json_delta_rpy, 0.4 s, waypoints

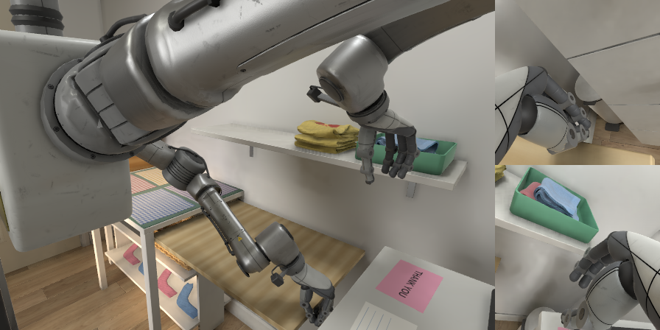R 500 -386 1131, 18 0 -98, 92 -34 16, 39, tips 14 23 134, 25 78 135, 7 78 136, -11 79 132. L 481 -293 720, 1 0 -100, -62 79 -1, 0, tips 18 -47 133, 25 -57 136, 6 -55 135, -11 -59 133. Base. Camera -68 -563 1299, 70 66 -29, 69 -72 2

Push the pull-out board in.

{"right": {"position": {"x": 0.4, "y": 0.0, "z": 0.4}, "rotation": {"roll": -0.2, "pitch": 0.0, "yaw": -0.3}, "grip": 0.38, "thumb": {"thumb_x": 0.3, "thumb_y": 0.2, "thumb_z": 0.1}, "index": {"index_x": -0.1, "index_y": -0.7, "index_z": 0.0}, "middle": {"middle_x": 0.0, "middle_y": 0.1, "middle_z": 0.0}, "ring": {"ring_x": 0.0, "ring_y": -0.2, "ring_z": 0.0}}, "left": {"position": {"x": 0.1, "y": 31.9, "z": -1.6}, "rotation": {"roll": 0.4, "pitch": -0.4, "yaw": 0.1}, "thumb": {"thumb_x": 4.3, "thumb_y": -34.7, "thumb_z": -19.7}, "index": {"index_x": -4.8, "index_y": 22.7, "index_z": -11.9}, "middle": {"middle_x": -1.0, "middle_y": 10.8, "middle_z": -5.9}, "ring": {"ring_x": 0.1, "ring_y": 7.0, "ring_z": -3.2}}, "base": {"forward": -0.5, "left": 0.1, "turn_left": 0.0}}
